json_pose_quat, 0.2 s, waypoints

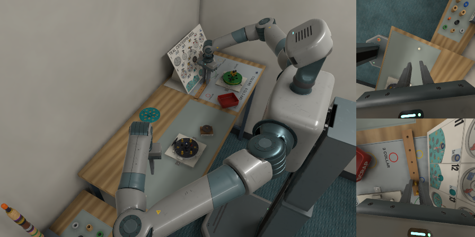R 596 -528 27, 0 0 -100, 97 -26 0, 20. L 485 309 182, 0 0 -100, 87 50 0, 27. Base. Camera 85 754 1139, 33 -59 -73, -87 -49 -1
{"right": {"position": [0.596, -0.528, 0.027], "rotation": [0.000, -0.794, -0.607, -0.001], "gripper": 0.020}, "left": {"position": [0.485, 0.309, 0.182], "rotation": [0.002, -0.499, -0.866, 0.000], "gripper": 0.027}, "base": [0.000, 0.000, 0.000]}

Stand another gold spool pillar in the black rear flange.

{"right": {"rotation": [0.000, -0.792, -0.611, 0.002], "gripper": 0.001}}
